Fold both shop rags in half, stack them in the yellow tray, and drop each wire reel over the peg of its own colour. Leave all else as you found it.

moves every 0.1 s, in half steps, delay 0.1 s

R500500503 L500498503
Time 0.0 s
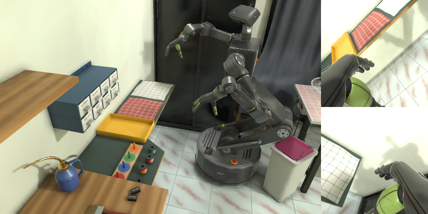C532 R521656672499600500409499541096t515488623i521606624m504606625r487607622l472604602e584623726 L559687532500600500591500460096t515512623i521394624m504394625r487393622l472396602e635687528

B502502502
B507509509
R497500500 B514518518
B521527526
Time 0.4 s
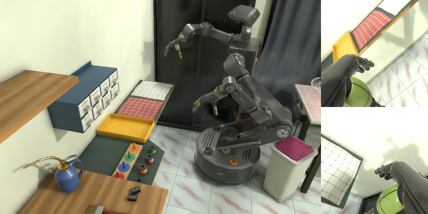C532 R518656669499600500408499539096t515488623i521606624m504606625r487607622l472604602e581623725 L559686530500600500592500461096t515512623i521394624m504394625r487393622l472396602e635687527

B526535534
B531541540
B535546545
B537551549
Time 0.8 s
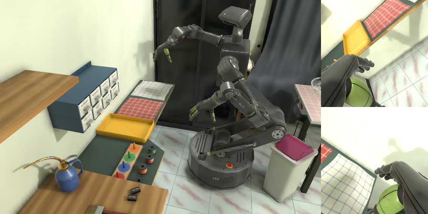C532 R496656646499600500404499529096t515488623i521606624m504606625r487607622l472604602e556624710 L552687512500600500596500471096t515512623i521394624m504394625r487393622l472396602e629687518

B538553552
B539553552
L500498500 B538552551
B536550548
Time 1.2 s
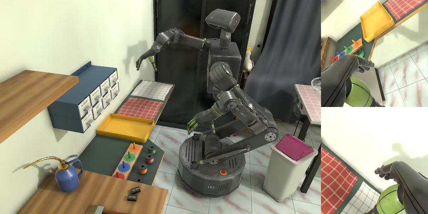C532 R471656608499600500401499514096t515488623i521606624m504606625r487607622l472604602e521623682 L547687485500600501599500487096t515512623i521394624m504394625r487393622l472396602e622687504

B534545544
B530539538
B524532532
B518524524
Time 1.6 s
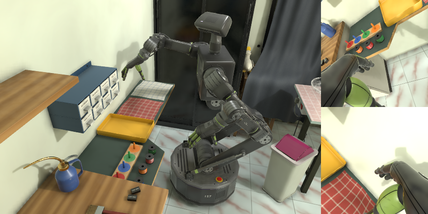C532 R454657575500600500400500501096t515488623i521606624m504606625r487607622l472604602e493623653 L546687462500600501600500499096t515512623i521394624m504394625r487393622l472396602e618687490

B512515515
B505507506
hold
hold
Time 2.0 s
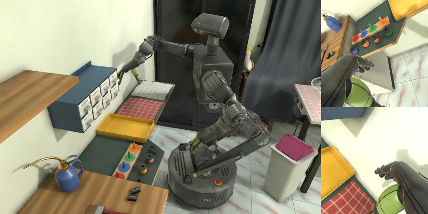C532 R450657565499600500400499497096t515488623i521606624m504606625r487607622l472604602e484623641 L546687455500600501600500503096t515512623i521394624m504394625r487393622l472396602e617687485

hold
hold
hold
hold
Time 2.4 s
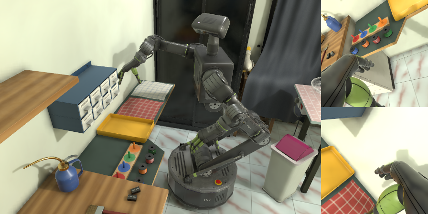C532 R451656565499600500400499497096t515488623i521606624m504606625r487607622l472604602e485623641 L547687456500600500600500503096t515512623i521394624m504394625r487393622l472396602e617687485

hold
hold
Li499500500m500505500r500501500
Li497500500m500529496r500518501l500505503
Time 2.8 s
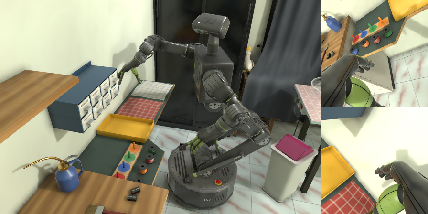C532 R451656565499600500400499497096t515488623i521606624m504606625r487607622l472604602e485623641 L547687456500600500600500503096t515512623i521394624m504394625r487393622l472396602e617687485

Li496500500m501553477r501547490l503533506
Li495500500m502551460r502562461l507560489
Lm502529456r502542450l507556459
Lr501515459l502527455
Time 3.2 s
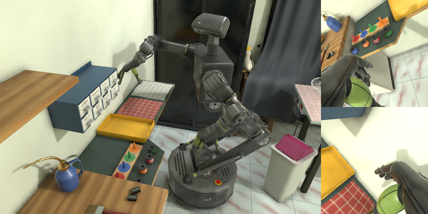C532 R451656565499600500400499497096t515488623i521606624m504606625r487607622l472604602e485623641 L547687456500600500600500503074t515512623i516395624m505452593r489454596l477447600e617687485

Lm500501490r501502482l501504474
Lm500501497
Lr500500498l501500498
hold
Rm500499500 Ll500500498
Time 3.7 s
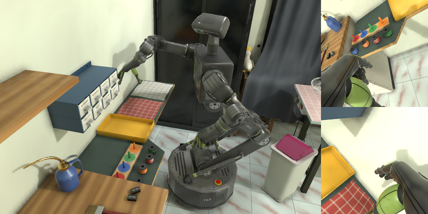C532 R451656565499600500400499497096t515488623i521606624m504606625r487607622l472604602e485623641 L547687456500600500600500503072t515512623i515395624m506457574r490460567l479461562e617687485

Ri498500500m500488501r500494501l500499500 Ll500500498
Ri496500500m500457488r500467498l502482507
Ri495500500m501443464r502439474l505451500
Rm502458455r502447453l507438474 Ll500500499
Ri498500500m502482467r504472453l505458452
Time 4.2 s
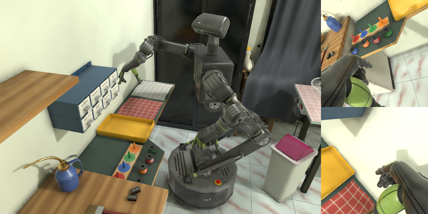C532 R451656565499600500400499497080t515488623i517606624m504561611r486567616l473580609e485623641 L547687456500600500600500503072t515512623i515395624m506457574r490460566l479461561e617687485

Rm501496487l503486463
Rm500498493r500499492l500502484
Rm500500495r500500498l500501496
Rm500500497r500500498l500501497
